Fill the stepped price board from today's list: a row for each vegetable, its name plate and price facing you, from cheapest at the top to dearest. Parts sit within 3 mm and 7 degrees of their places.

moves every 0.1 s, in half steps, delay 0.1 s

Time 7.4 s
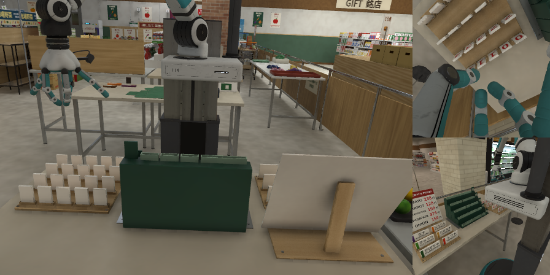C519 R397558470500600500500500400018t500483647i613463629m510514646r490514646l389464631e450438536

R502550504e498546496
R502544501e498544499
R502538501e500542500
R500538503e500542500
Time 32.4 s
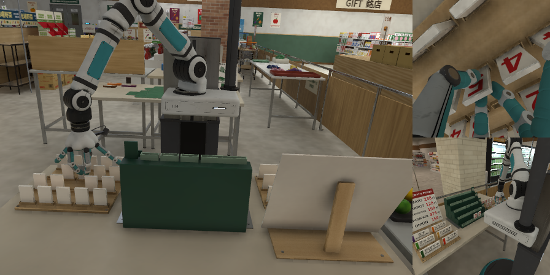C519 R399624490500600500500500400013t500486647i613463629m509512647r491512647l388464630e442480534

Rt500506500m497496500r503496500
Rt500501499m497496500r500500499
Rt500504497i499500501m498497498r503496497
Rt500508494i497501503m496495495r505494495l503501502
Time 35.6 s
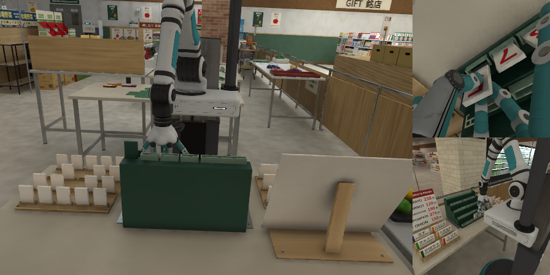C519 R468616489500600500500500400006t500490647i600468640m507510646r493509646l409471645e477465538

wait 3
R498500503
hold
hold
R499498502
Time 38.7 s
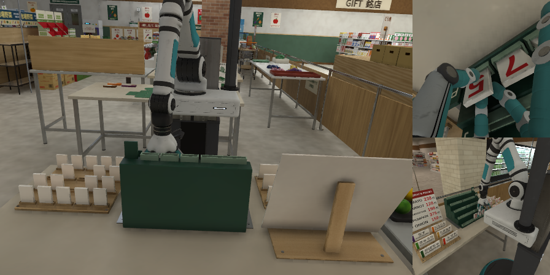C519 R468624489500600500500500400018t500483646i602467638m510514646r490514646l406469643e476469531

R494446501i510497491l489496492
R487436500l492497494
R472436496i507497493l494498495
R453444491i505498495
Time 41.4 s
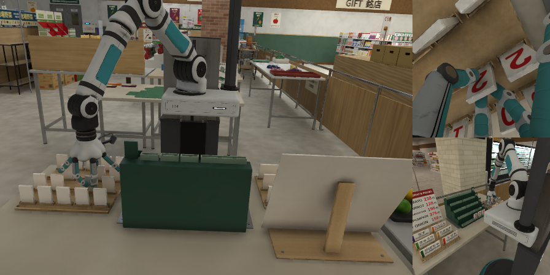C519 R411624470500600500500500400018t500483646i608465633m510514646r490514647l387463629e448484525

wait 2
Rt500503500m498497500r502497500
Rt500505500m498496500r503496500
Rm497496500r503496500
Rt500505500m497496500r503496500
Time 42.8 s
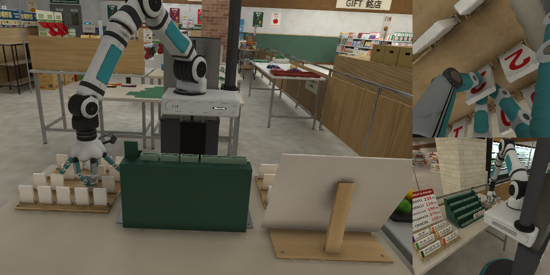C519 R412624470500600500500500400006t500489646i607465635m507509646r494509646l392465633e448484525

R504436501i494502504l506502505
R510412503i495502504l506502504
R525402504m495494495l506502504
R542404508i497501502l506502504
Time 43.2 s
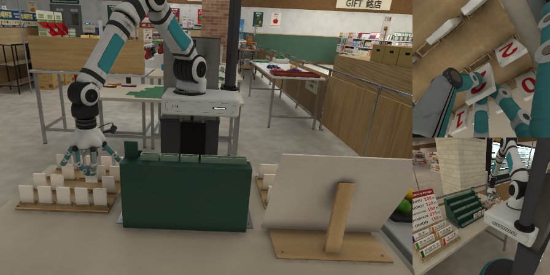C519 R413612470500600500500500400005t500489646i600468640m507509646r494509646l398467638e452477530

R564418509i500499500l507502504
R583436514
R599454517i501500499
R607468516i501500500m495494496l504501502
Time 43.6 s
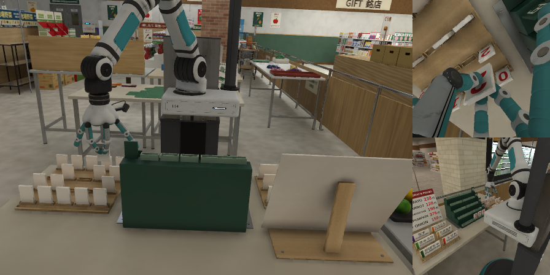C519 R425595472500600500500500400005t500489646i599467641m507509646r494509646l406469643e463466540

R610480515
R611488514i499500501l503501502
R614494511i499500500l502501501
R613502508
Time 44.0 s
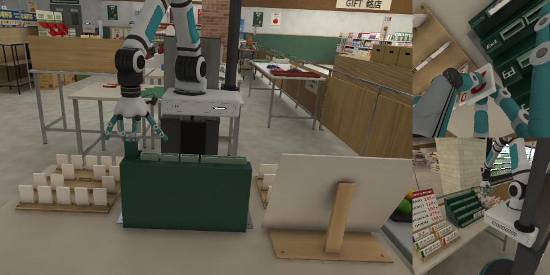C519 R449590475499600500500500400006t500489646i599468641m507509646r494509646l409470645e474461548

R612510507
R612516504i497501502
R607522500i495502503
R600528499
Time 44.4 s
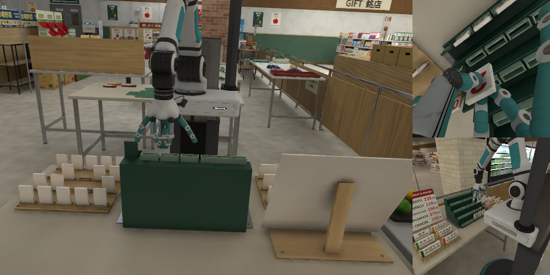C519 R473591476499600500500500400006t500489646i598468641m507509646r494509646l411471645e482459550

R583534501
R563538501
R537540501i498501501
R514536501
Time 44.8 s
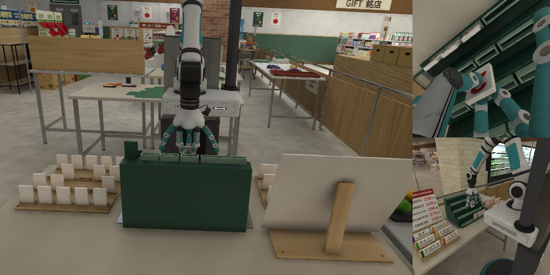C519 R492599476499600500500500400006t500489646i594470643m507509646r494509646l411471645e488461545

R502526501
hold
Ri498500501
hold
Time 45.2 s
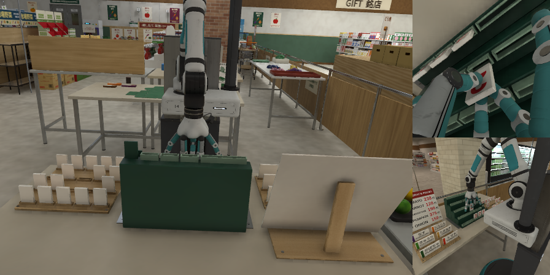C519 R494604476500600500500500400006t500489646i592470644m507509646r494509646l411471645e489463540

hold
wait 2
R496498502
hold
hold
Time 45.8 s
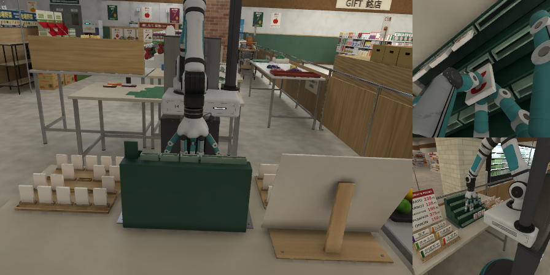C519 R494604476500600500500500400006t500489646i591470645m507509646r494509646l411471645e488463541

hold
R498508503
R496518502
R496526502
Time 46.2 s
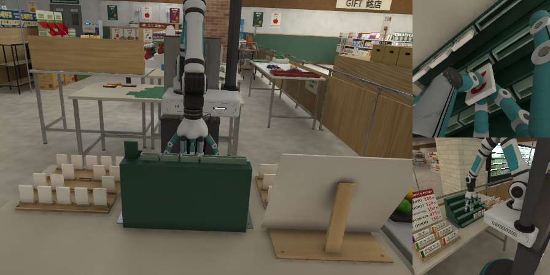C519 R494606476500600500500500400006t500489646i591470645m507509646r494509646l411471645e488463540

R499528502
R499524502
R499518502
R499508502
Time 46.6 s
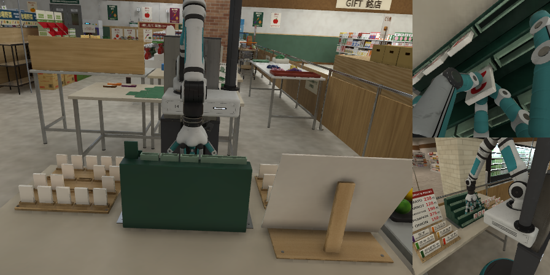C519 R494611476500600500500500400006t500489646i591470645m507509646r494509646l411471645e489466535

R498502503
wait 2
Rt500506497m496495497r504495496
Rt500502499m499498499r501498499
Rt500499500m500501500r499500500
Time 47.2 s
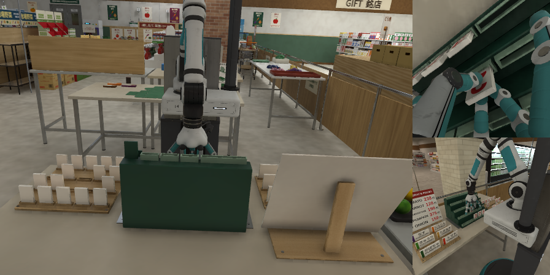C519 R494612476500600500500500400006t500489646i591470645m507509646r494509646l411471645e489466535

Rm500501500
R499500502t500499500m501501500r499501500
hold
Rt500497500m502502500r498503500
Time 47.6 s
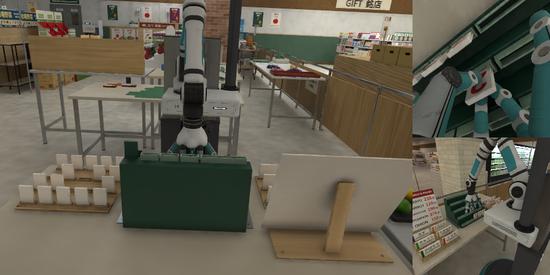C519 R494612476500600500500500400009t500487646i591470645m508510646r493510647l411471645e489466534

Rt500496499
Rt500497500i501500499m501502500r498503500l498500499
Ri511496493m501502500l488496493
R499494502i516495490l483494489
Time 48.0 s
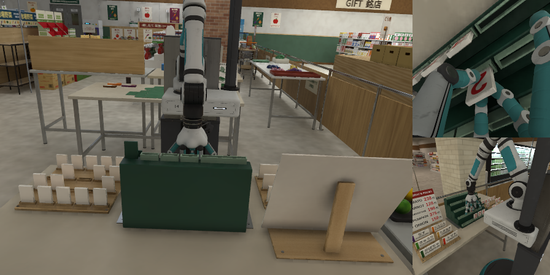C519 R494612476500600500500500400015t500484646i591470645m509512646r491513647l410471645e489466534

R499474502i515495490l482494488
R496454502t500499500i512496491l488496491
R488440503i508498493l492498494
R476436504l496499496
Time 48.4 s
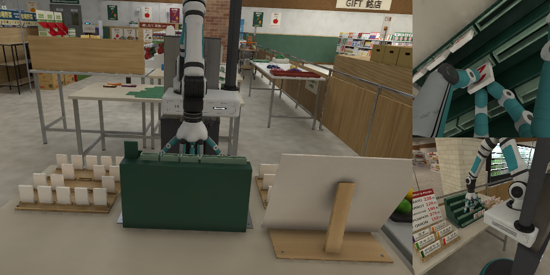C519 R493606476500600500500500400017t500483646i608465633m510513646r490513647l391464633e488464538

R456444504i504499497l497499497
R435458505
R412476505
R397488505
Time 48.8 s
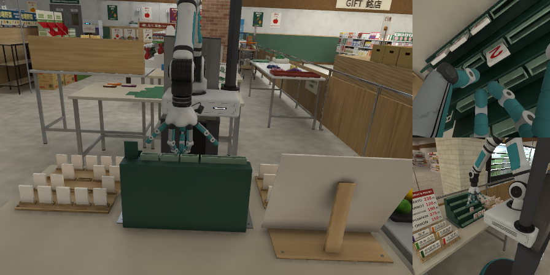C519 R483595476501600500500500400017t500483646i613463629m510513646r490513647l388463630e485460547

R391500506
R391506506
R391510503
R390512500
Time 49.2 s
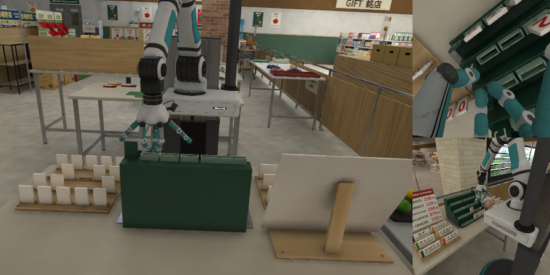C519 R460596477501600500500500400017t500483646i613463629m510513646r490513647l388463629e478460547

R390514500
R392516499
R391516496
R391516493
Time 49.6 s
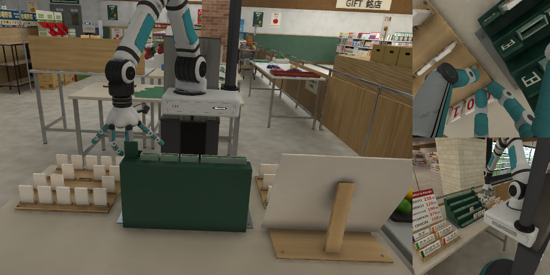C519 R436599477501600500500500400017t500483646i613463629m510513646r490513647l388463629e468464542

R392516492
R393516490
R395518488
R395520488
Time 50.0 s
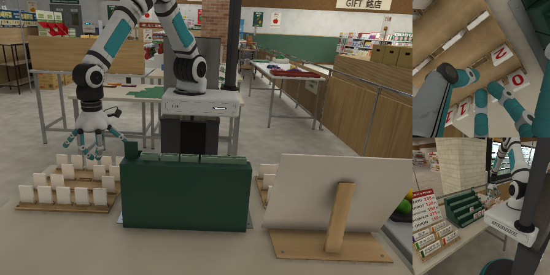C519 R413603474501600500500500400017t500483646i613463629m510513646r490513647l388463629e457470537

R397524488
R401530486
R417538489
R435546492
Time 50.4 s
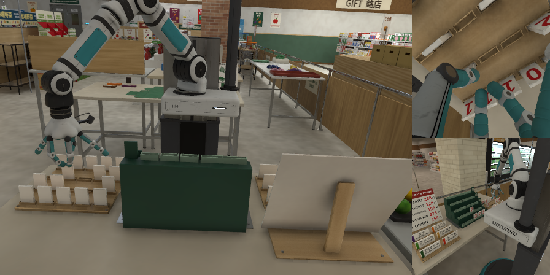C519 R391609471501600501500500400017t500483646i613463629m510513646r490513647l388463629e444481531

R460550496
R483552499
R496546502
R500536500
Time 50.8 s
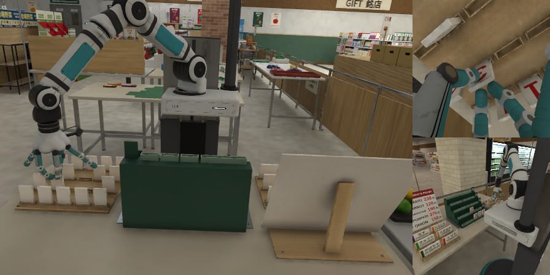C519 R383620470501600501500501400017t500483646i613463629m510513646r490513647l388463629e436491527

R502520501
hold
hold
hold
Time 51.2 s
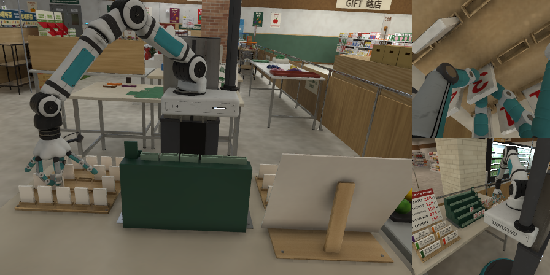C519 R383624470500600500500500400017t500483646i613463629m510513646r490513647l388463629e435494525

hold
hold
hold
R504496501
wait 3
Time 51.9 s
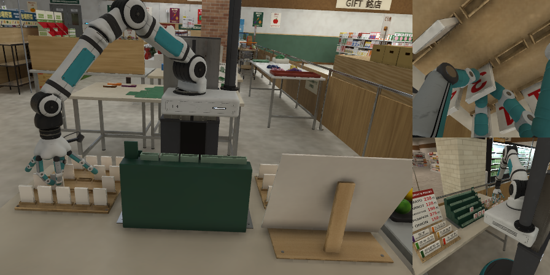C519 R384624470500600500500500400017t500483646i613463629m510513646r490513647l388463629e435493526

Rt500503500m498498500r502497500
Rt500504500m497496500r503496500
Rt500504500r503496500
Rt500504500m497496500r503496500
Rt500504500m497496500r503495500
Rm497496500r504495500
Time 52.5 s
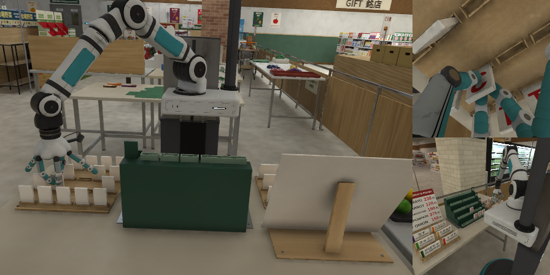C519 R384624470500600500500500400009t500487646i613463629m507510647r493510647l388463629e435493526

Rt500502499m498498498r502498498
Rt500505496i497501503m496496496r504495495l503501503
Rt500509494i494502505m494493494r506493493l506502505
Rt500510494i494502505
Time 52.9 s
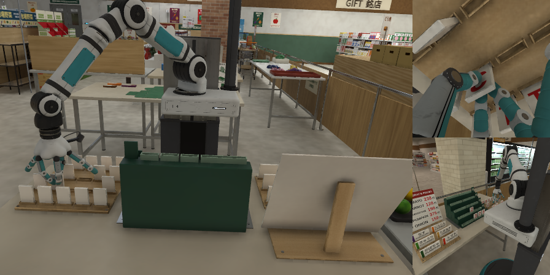C519 R384624470500600500500500400007t500488647i613463629m507509647r493508647l388463630e435493526

R502486501i494502505l506502505
R502466501i494502505l506502505
R509448502i494502505l506502505
R520442503i494502504l506502504
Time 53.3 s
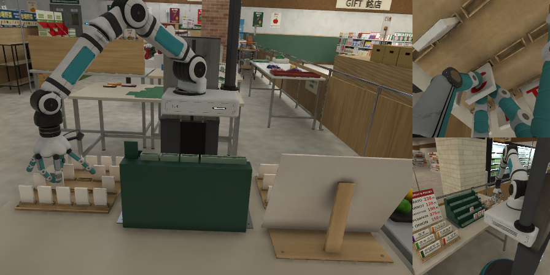C519 R384621470500600500500500400005t500489646i606466635m507508646r494508647l395466636e436492526

R543440503i494502504l506502504
R567438502i495502503l506502504
R587442502i494502503l507502504
R599448504
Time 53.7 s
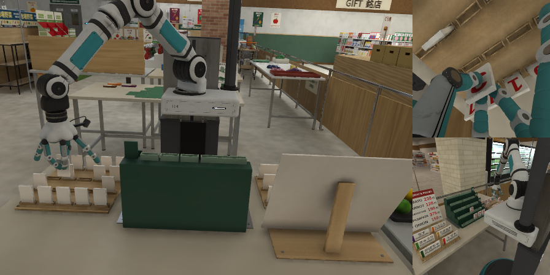C519 R392609470500600500500500400005t500489646i598468641m507508646r494508647l402468641e444482531

R603454505i495501503
R605458506i495502503m495493495l504501502
R608464506
R609470507i498501501l503501502
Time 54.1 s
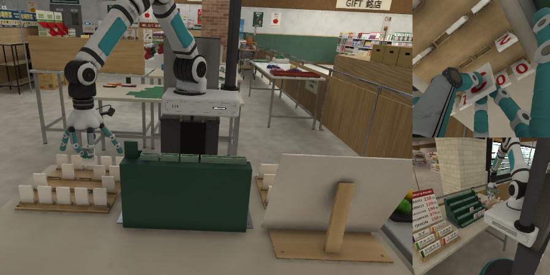C519 R414599471500600500500500400005t500489646i593470644m507508646r494508647l407470644e457471536

R609474507
R609478507
R609484510i499500500
R611490511l499500499
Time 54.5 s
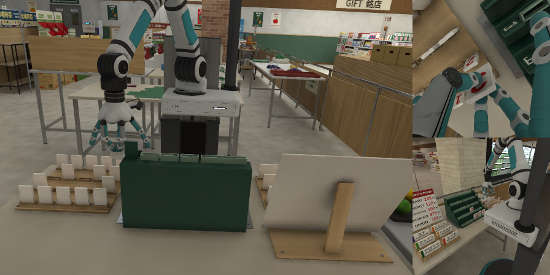C519 R437593472499600500500500400005t500489646i590471645m507508646r494508647l410470645e469464542

R611496511
R610502512
R604510513l501501500
R597516510
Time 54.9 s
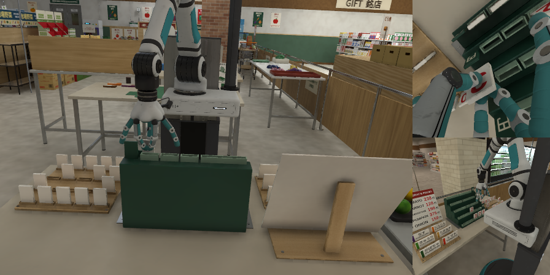C519 R462592474499600500500500400005t500489646i589471645m507508646r494508647l410470645e478461547

R578528508
R555538508
R531540506
R512536501
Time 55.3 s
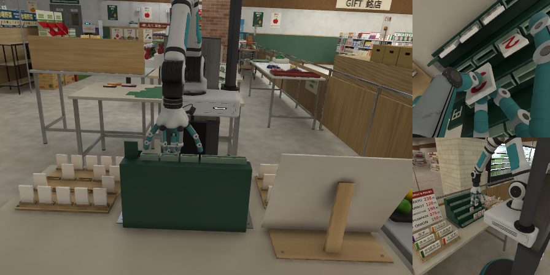C519 R479598476499600500500500400005t500489646i589471645m507508646r494508646l411471645e483461545

R502526501
hold
R498500503
hold
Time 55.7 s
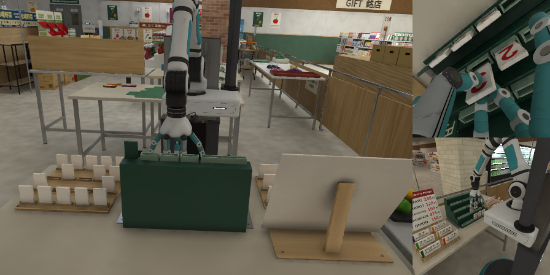C519 R481604476500600500500500400005t500489646i589471645m507508646r494508646l411471645e483463541

hold
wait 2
R496498502
hold
hold
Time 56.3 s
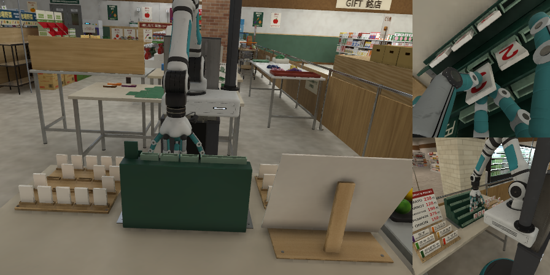C519 R480604476500600500500500400005t500489646i589471645m507508646r494508647l411471645e483463541

hold
R499508502
R499518502
R499526502
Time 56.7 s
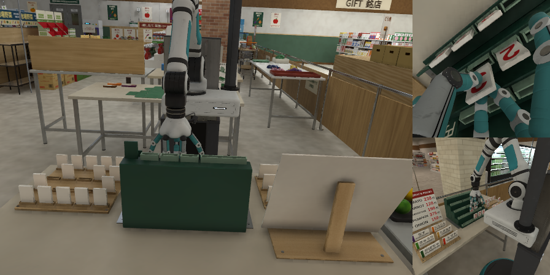C519 R480606476500600500500500400005t500489646i589471645m507508646r494508647l411471645e483463540

R499528502
R499524502
R499518502
R499508502
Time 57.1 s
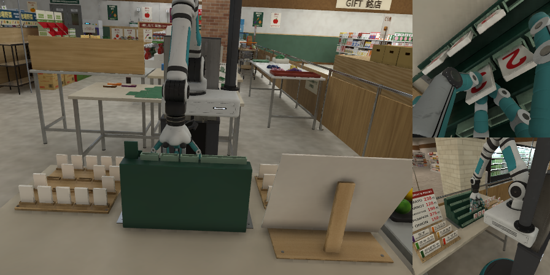C519 R480611476500600500500500400005t500489646i589471645m507508646r494508646l411471645e483466535

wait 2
Rt500505498m498497498r503497498
Rt500501500m500499500r500499500
Rt500499500m500501500r500501500
Rm500501500r499501500
Rt500499499m501501499
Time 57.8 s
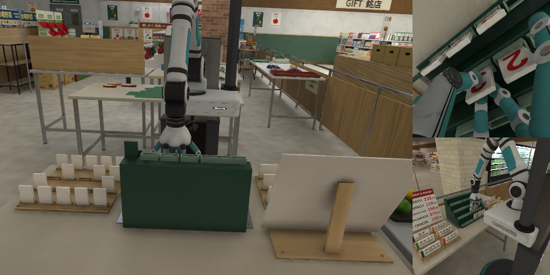C519 R480612476500600500500500400008t500487647i589471645m507509647r493509647l411471645e483466535

Rt500499499r499501499
Rt500496500m502502500r498503500
Rt500496500
Rt500497500i506498497m502503500r498503500l494498497
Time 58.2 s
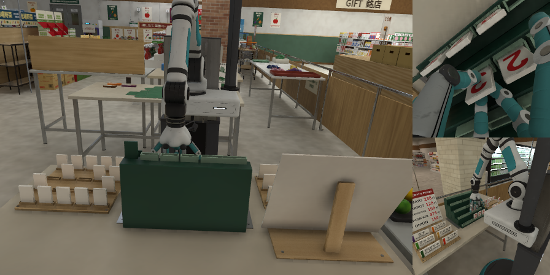C519 R480612476500600500500500400012t500485646i589471645m509511646r492511647l411471645e483466535

Rt500499500i513496492l487496493
R499486502i513496492m501502500l487495492
R499464502t500500501i513496492l487496492
R495448506i510497493l489496491
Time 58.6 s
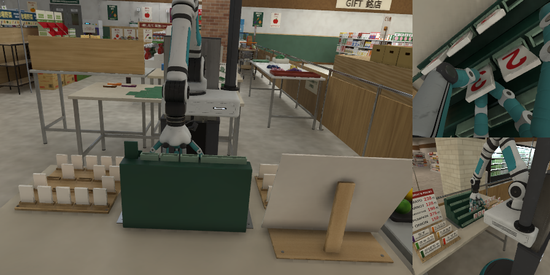C519 R480610476500600500500500400017t500483646i600468639m510513646r490513646l400468639e483466535

R487440510i509497493l491497493
R471446518i506498494l493498494
R452458529i505498496
R433474539
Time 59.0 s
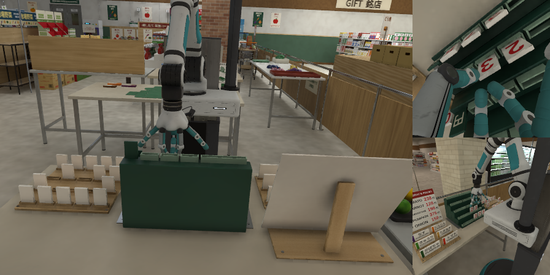C519 R476599478500600500500500400017t500483647i611464631m510513646r490513646l389464631e483461545

R418488550l499499499
R410500556
R407510560
R407520560
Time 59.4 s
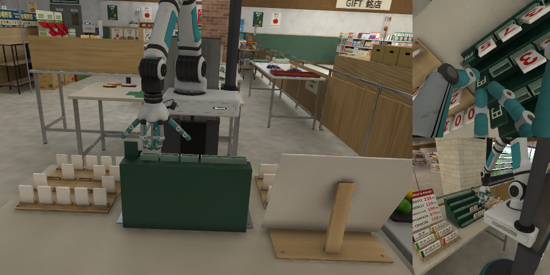C519 R459597489501600500500500400017t500483647i613463629m510513646r490513646l387463629e478458553

R410528559
R413536559
R416542559
R422548553
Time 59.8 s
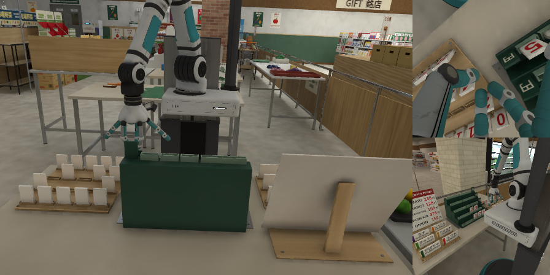C519 R440603501501600500500500400017t500483647i613463629m510513646r490513646l387463629e471459554

R436554546
R454558533
R475560519
R488556509
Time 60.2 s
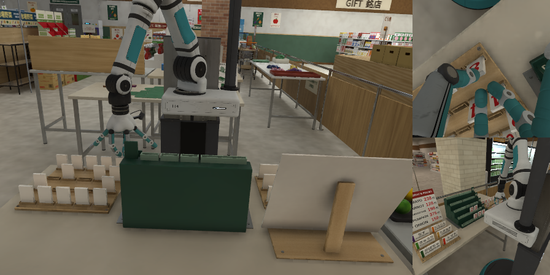C519 R428615510501600500500500400017t500483647i613463629m510513646r490513646l387463629e460463549

R496546502
R500532500
hold
hold
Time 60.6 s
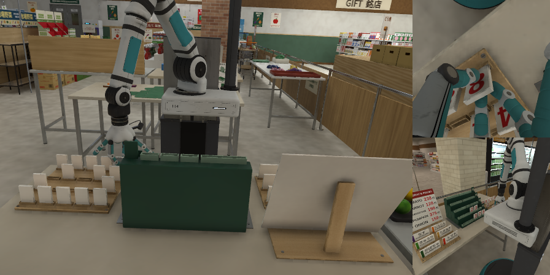C519 R427624510501600500500500400017t500483647i613463629m510513646r490513646l387463629e454469542

R500498503
hold
hold
hold
R502498501
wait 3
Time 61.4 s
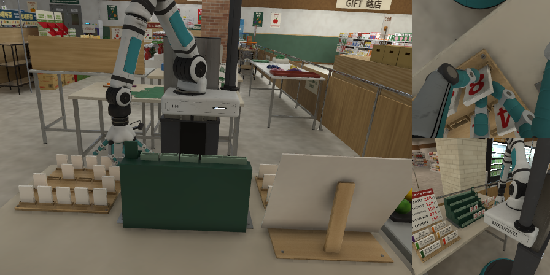C519 R427624510500600500500500400017t500483647i613463629m510513646r490513646l387463629e454469542

Rt500504500m498498500r502498500
Rt500505500m497497500r503496500
Rt500505500m497496500
R502500501t500505500m497496500r503496500
Rt500505500m497496500r503496500
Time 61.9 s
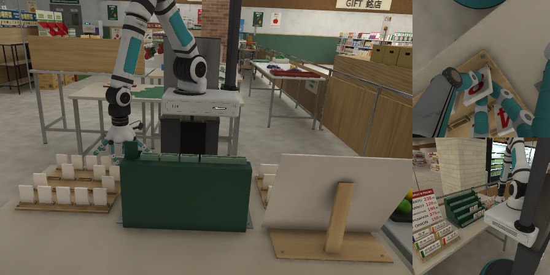C519 R427624510500600500500500400009t500488647i613463629m508511647r492510647l387463629e454469542

Rt500500499m498497500r500499500
Rt500504497i499500501m498497497r502497497l501501501
Rt500508495i496501503m496494495r505494495l505502504
Rt500511493i494502505m495493494r506493494l506502505
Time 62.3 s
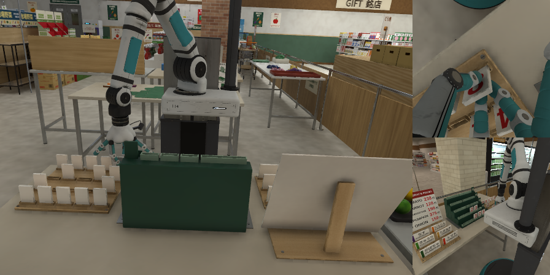C519 R427624510500600500500500400007t500488647i612463629m507509647r493509647l388463630e454469542

Rt500510494i494502505l506502505
R499486502i494502505l506502505
R499466502t500509495i494502505l506502505
R508448503i494502505l506502504
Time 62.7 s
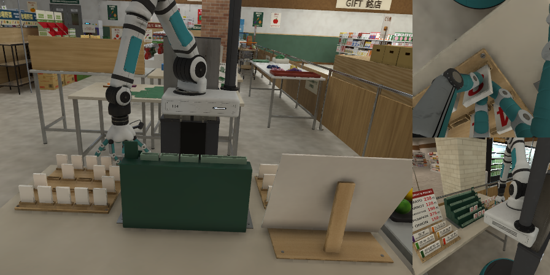C519 R427622510500600500500500400006t500490646i605466636m507509646r494509646l395466636e454468543

R520438503i494502504l506502504
R538432504i494502504r505493496l506502504
R558428504l507502504
R570434499i495502503l507502504
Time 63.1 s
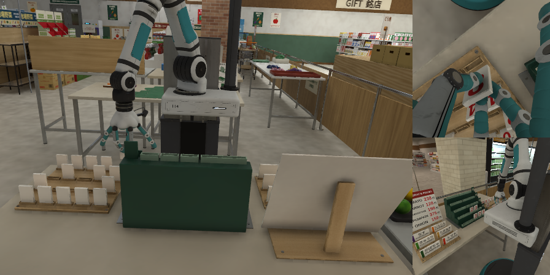C519 R433609510500600500500500400006t500489646i598468641m507509646r494509646l402468640e464461552

R573446488
R570462469l505502503
R570478446i497501501
R568492424
